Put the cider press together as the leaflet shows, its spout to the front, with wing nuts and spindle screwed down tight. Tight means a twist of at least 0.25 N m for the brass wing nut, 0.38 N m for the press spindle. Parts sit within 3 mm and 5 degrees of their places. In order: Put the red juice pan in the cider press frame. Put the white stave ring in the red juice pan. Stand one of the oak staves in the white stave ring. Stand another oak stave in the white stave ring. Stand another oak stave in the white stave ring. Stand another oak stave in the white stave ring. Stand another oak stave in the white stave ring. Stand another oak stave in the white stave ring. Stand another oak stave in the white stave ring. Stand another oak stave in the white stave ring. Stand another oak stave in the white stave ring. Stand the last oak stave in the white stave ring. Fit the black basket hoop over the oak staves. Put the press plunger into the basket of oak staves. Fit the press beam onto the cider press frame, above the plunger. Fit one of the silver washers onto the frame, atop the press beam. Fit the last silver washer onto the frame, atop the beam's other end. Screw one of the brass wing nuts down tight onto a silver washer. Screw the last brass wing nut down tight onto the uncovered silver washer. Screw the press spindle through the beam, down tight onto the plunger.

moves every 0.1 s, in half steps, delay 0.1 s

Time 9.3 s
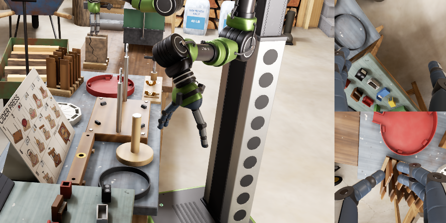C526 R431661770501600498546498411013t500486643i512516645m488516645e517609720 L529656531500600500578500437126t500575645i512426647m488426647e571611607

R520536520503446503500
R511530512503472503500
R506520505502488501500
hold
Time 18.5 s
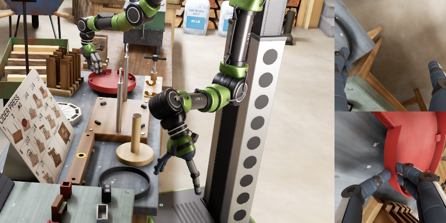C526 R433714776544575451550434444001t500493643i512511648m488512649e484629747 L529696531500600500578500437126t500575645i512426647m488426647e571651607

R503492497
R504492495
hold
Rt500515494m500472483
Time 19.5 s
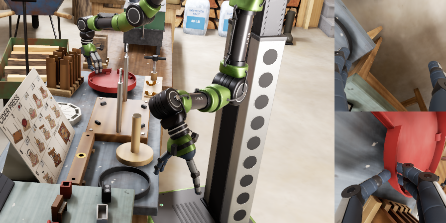C526 R433713775544576451551434444001t500493643i512510648m488512649e486629746 L529695531500600500578500437126t500575645i512426647m488426647e571650607

R504440498t500514495e497452500 L501446498e497454497
R501444498e495448503 L503450497e498452499
R501452498e492446504 L503456500e500452500
R501452498e493446505 L503456500e500452500
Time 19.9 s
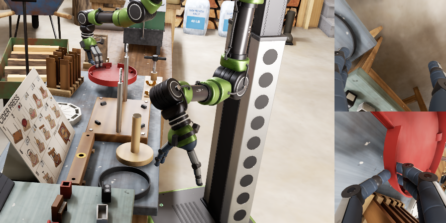C526 R434705775543576451551435444001t500492644i512510648m488512648e486625746 L529687531500600500578500437126t500575645i512426647m488426647e571644607

R503452500m500473484e495448503 L503456500e500452500
R503450500m500472482e495448503 L503456497e498452499
R503452500m500473483e495448503 L504458498e498454499
R503452500m500472482e493448505 L503460497e498454499
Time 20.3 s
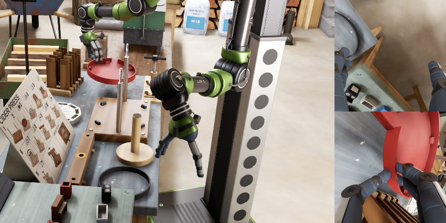C526 R433697775543576451551435444001t500493643i512510648m488511648e486616746 L529679531500600500578500437126t500575645i512426647m488426647e571635607

R501458498e490446505 L503466500e500454500
Re488448508 L501478498e500460500
Re489464507 Le502474501
Re493478505 Le500484500
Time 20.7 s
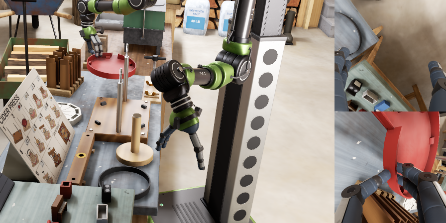C526 R433692775543576451551435444001t500493643i512510648m488511648e486610746 L529674531500600500578500437126t500575645i512426647m488426647e571631607

Re495482503 Le500488500
Re495484503 Le500488500
Re495482503 Le500488500
Ri500474484m500471481e495482503 Le500488500
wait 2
R504490485497506497500
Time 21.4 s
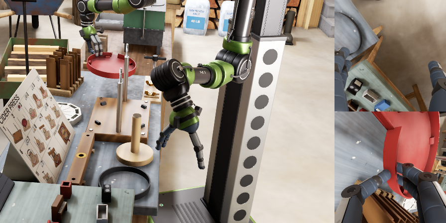C526 R433692775544575451550434444001t500493643i512510648m488511648e485610746 L529674531500600500578500437126t500575645i512426647m488426647e571630607

R504486467497516497500
R505480436495532496500m500472482
R502474408495546496500 L504500498
R503470382495558496500
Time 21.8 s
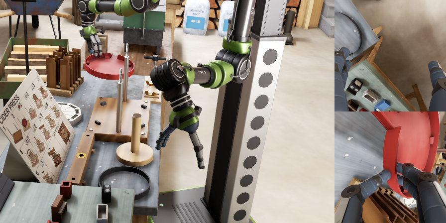C526 R433690769538575446544434439001t500493643i512510648m488511648e489613743 L529674531500600500578500437126t500575645i512426647m488426647e571630607

R504466368495564496500m500471481
R509466369495562496500
R512466374495558496500
R518468376494552498500
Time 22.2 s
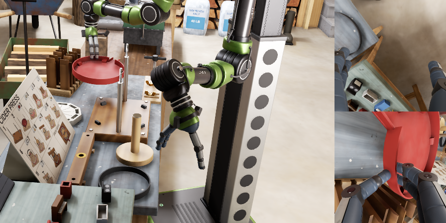C526 R433685745515576436517435426001t500493643i512510648m488511648e504624728 L529674531500600500578500437126t500575645i512426647m488426647e571630607

R522468372494548498500
R529468360494548498500
R534464348494550498500
R539464342494552498500
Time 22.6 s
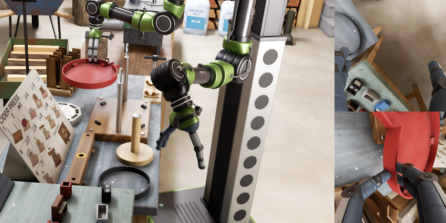C526 R437680723497576435496435424001t500493643i512510648m488511648e519629717 L529674531500600500578500437126t500575645i512426647m488426647e571630607

R542462342494552498500
R544466352494548498500
R547468367494546500500
R553474385494542500500
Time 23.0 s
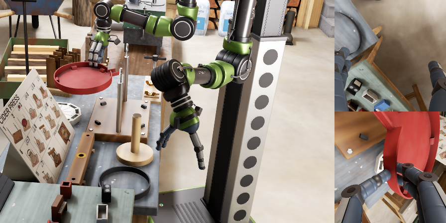C526 R442676700481577439476436427001t500493643i512510648m488511648e532630713 L529674531500600500578500437126t500575645i512426647m488426647e571630607

R560478398496542502500
R569486412499544502500
R579494425500546503500
R585504449499544504500
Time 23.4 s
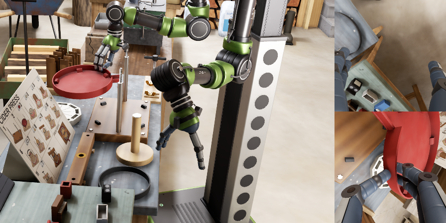C526 R452674684467578447458437434001t500493643i512510648m488511648e546630714 L529674531500600500578500437126t500575645i512426647m488426647e571630607

R589516473496540505500
R595532499493536505500
R601548523490530505500
R607560538490524505500
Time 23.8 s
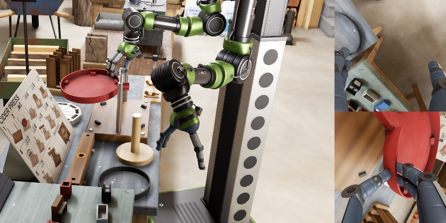C526 R468679680454578458444437446001t500493643i512510648m488511648e565624724 L529674531500600500578500437126t500575645i512426647m488426647e571630607

R609566545490518505500
R609572542
R605576537493506505500
R596584529495500503500
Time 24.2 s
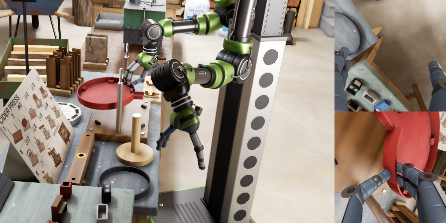C526 R485691687449576459441435452001t500493643i512510648m488511648e581616730 L529674531500600500578500437126t500575645i512426647m488426647e571630607

R584588521495498503500
R559578513
R535560508
R517536504497498503500t500515494i500473483m500473482
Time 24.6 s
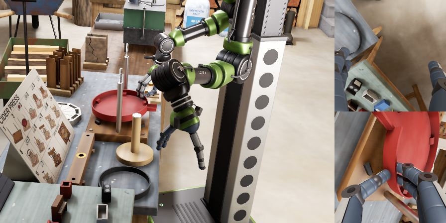C526 R495703689450576458441435453001t500493644i512510648m488511648e585612733 L530674531500600500578500437126t500575645i512426647m488426647e571630607

hold
hold
hold
hold
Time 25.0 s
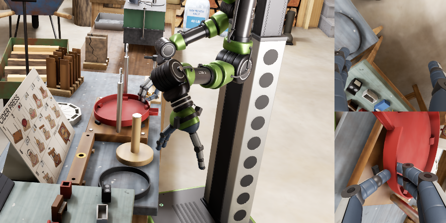C526 R496707690450576458441435452001t500493643i512510648m488511648e585613733 L529674531500600500578500437126t500575645i512426647m488426647e571630607

R502496501498500506500
R500496500496500507500
R503500500492496509500
R503504500488494511500
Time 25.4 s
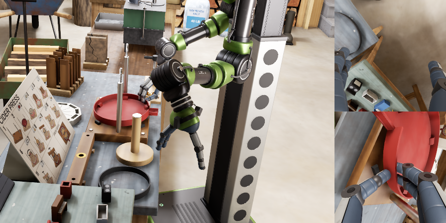C526 R496707690449575457443434452001t500493643i512510648m488511647e585612733 L529674531500600500578500437126t500575645i512426647m488426647e571630607

R503512500488492514500
R503518500488494514500
R503520500491496511500
R502520501494498508500
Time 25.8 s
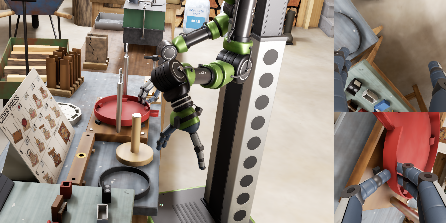C526 R496709690447570452447429453001t500493643i512510648m488511647e587612727 L530674531500600500578500437126t500575645i512426647m488426647e571630607

R500518500
R501516498
Rt500513496m500471483
hold
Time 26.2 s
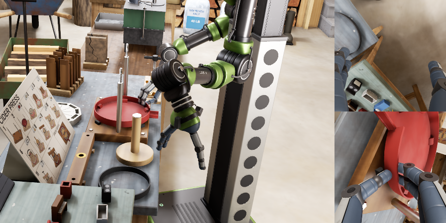C526 R497711690446569451449428454001t500494642i512512648m488512647e588612724 L530674531500600500578500437126t500575645i512426647m488426647e571630607

Rt500519490i500478489m500477489
hold
hold
hold
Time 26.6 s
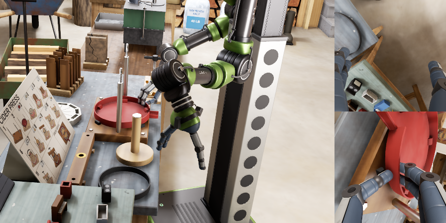C526 R497711690447569451449428453001t500496641i512514648m488514648e587613724 L530674531500600500578500437126t500575645i512426647m488426647e571630607

R500510497500500500500t500514493i500478490m500478490
Rt500503499i500489495m500489495
R500506497t500489504i500501498m500501498
R500500497t500484505i500505499m500505499
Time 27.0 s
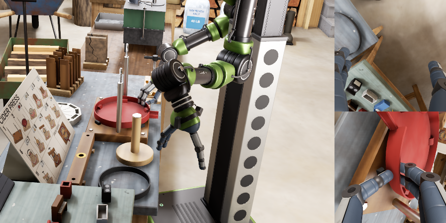C526 R497712690447570452448428453001t500496640i512515648m488515648e587613726 L530674531500600500578500437126t500575645i512426647m488426647e571630607

R500486497t500481506i500505499m500505499
R501472498t500479506i500504499m500504499
R504458501t500479505i500502500m500502500
R506444502t500483503
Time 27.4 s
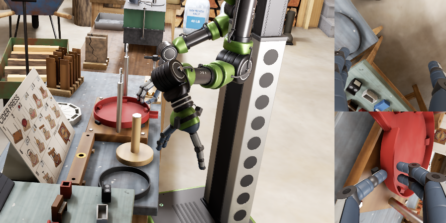C526 R496708689446569451449428453023t500479646i512519646m488520646e588612726 L530674531500600500578500437126t500575645i512426647m488426647e571630607

R503436503t500491501m500499500
R503438503t500504499i500499500m500499500
R502450501t500508499
R500464500t500508499
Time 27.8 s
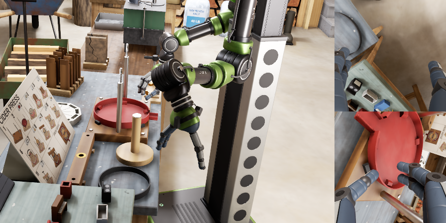C526 R497698690447569452449428453027t500475646i512519647m488519647e592608727 L530674531500600500578500437126t500575645i512426647m488426647e571630607

R500480500
hold
Rt500501500
hold
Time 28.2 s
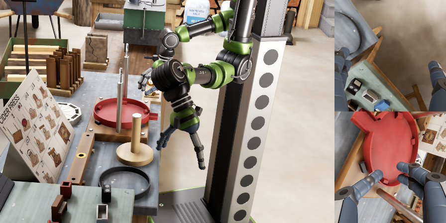C526 R496695690447569451449428453022t500479646i512519647m488519646e593608727 L530674531500600500578500437126t500575645i512426647m488426647e571630607

hold
hold
hold
R499502502
R497504503
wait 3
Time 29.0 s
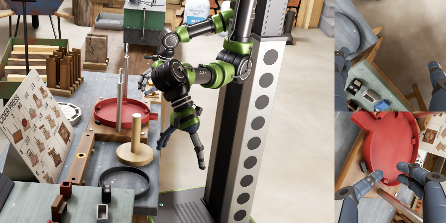C526 R496696690447569451449428453022t500480646i512519647m488519646e593608726 L530674531500600500578500437126t500575645i512426647m488426647e571630607

R499498502500498500500i500501500m500501500
R491494495504494498500t500491500i500509500m500509500
R480490486508486494500t500483500i500518500m500518500
R458484470517472489500t500476500i500524500m500524500
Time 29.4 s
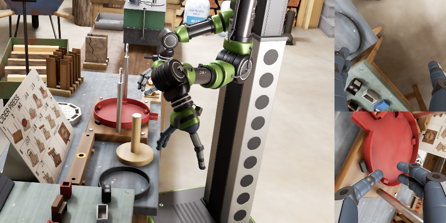C526 R496695689448570451449429452031t500475646i512523647m488523647e591609727 L530674531500600500578500437126t500575645i512426647m488426647e571630607

R437478457526460485500t500474500i500527500m500527500
R417478443533448483500t500473500i500528500m500528500
R407482437536442486500t500474500i500526500m500528500
R397492436536436488500t500475498i500522499m500525498
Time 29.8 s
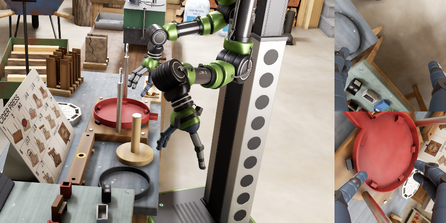C526 R487693684462579451456438435086t500448646i512551648m488551647e578617731 L530674531500600500578500437126t500575645i512426647m488426647e571630607

R390500444533432492500i500517498
R380508456529424490500
R373512471525418492500
R368514486524416494500
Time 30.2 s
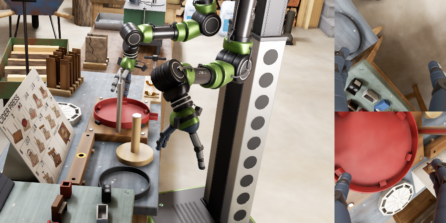C526 R468693673488590458488457411126t500423644i512576646m488576646e545629718 L529674531500600500578500437126t500575645i512426647m488426647e571630607

R367516493524414497500
R368516496526414501500
R369518497525412505500
R369518497525412511500
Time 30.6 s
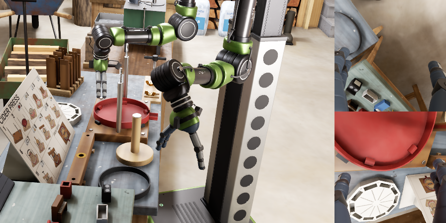C526 R446696672508595470532469411126t500423644i512577646m488576645e522630707 L529674531500600500578500437126t500575645i512426647m488426647e571630607

R369520497524412515500
R372526497524414521500
R376532498522416524500
R390548496519424524500
